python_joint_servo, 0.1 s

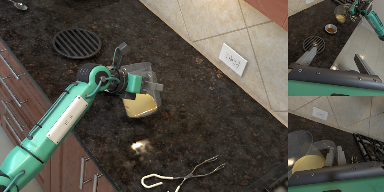R joints 29 35 -15 97 4 -57 1, 766 -436 179, 90 -26 -37, -1 -84 55, 10. L joints 56 46 -37 115 -91 72 -6, 576 128 317, 29 -74 -61, -90 -42 8, 110. Torso joints 747. Camera 92 -1051 1012, 51 50 -69, 79 -60 15
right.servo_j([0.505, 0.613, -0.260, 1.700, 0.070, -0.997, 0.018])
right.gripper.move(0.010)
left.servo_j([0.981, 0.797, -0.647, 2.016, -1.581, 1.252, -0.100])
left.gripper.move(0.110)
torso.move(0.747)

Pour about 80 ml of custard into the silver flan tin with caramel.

right.servo_j([0.529, 0.581, -0.327, 1.713, -0.068, -1.031, -0.003])
right.gripper.move(0.000)
left.servo_j([0.981, 0.797, -0.647, 2.017, -1.581, 1.252, -0.100])
